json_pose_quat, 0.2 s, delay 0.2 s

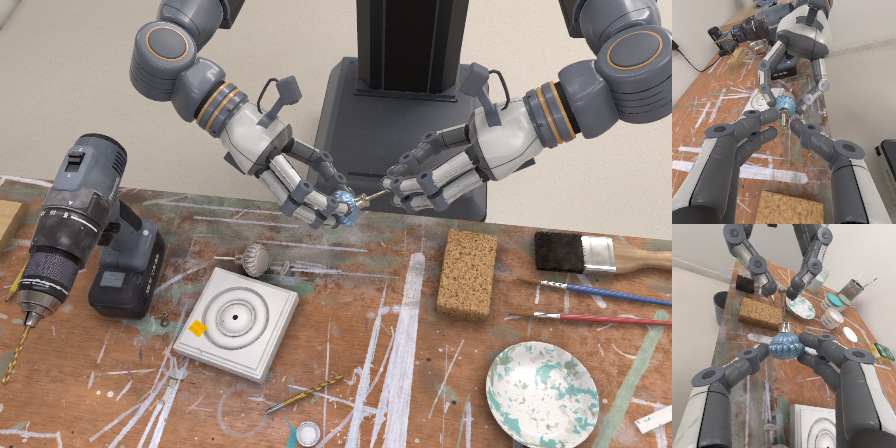R 725 -34 127, 34 82 -47, 87 -9 48, 30, tips 0 -24 145, 12 24 146, -12 22 146. L 714 33 163, 20 -84 -50, -95 -5 -31, 12, tips 0 15 145, 12 -14 146, -12 -14 147. Camera 1081 48 660, -52 -13 -85, -15 99 -6
{"right": {"position": [0.725, -0.034, 0.127], "rotation": [0.153, -0.550, -0.656, -0.494], "gripper": 0.030, "thumb": [0.000, -0.024, 0.145], "index": [0.012, 0.024, 0.146], "middle": [-0.012, 0.022, 0.146]}, "left": {"position": [0.714, 0.033, 0.163], "rotation": [0.233, 0.571, -0.650, 0.444], "gripper": 0.012, "thumb": [0.000, 0.015, 0.145], "index": [0.012, -0.014, 0.146], "middle": [-0.012, -0.014, 0.147]}}

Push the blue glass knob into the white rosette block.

{"right": {"gripper": 0.015, "thumb": [0.000, 0.006, 0.131], "index": [0.012, -0.001, 0.136], "middle": [-0.012, -0.002, 0.136]}, "left": {"position": [0.710, 0.035, 0.159], "rotation": [-0.006, 0.187, -0.844, 0.503], "thumb": [0.000, 0.014, 0.145]}}
